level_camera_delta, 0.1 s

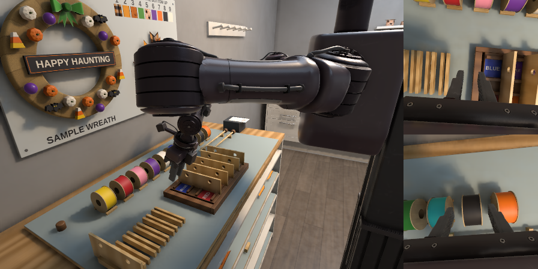R -44 395 1155, -36 91 21, 50 0 87, 60. L -99 392 641, -29 94 17, 50 0 87, 24. Base. Camera 527, -1 37 93, 100 3 0

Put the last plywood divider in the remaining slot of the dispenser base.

R499501501500500501500 L474502458500500500500 B500500500
